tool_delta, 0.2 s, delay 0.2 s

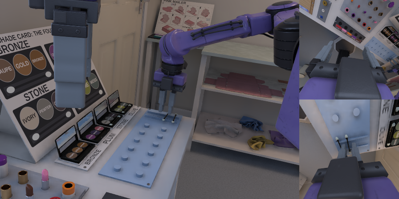R 92 371 868, 0 100 0, -95 0 32, 20. L -76 114 329, 0 100 0, -13 0 99, 94. Base. Camera 409, 4 37 93, 99 -10 0

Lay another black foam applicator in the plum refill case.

R498496503500500501500 L500500500 B500500500
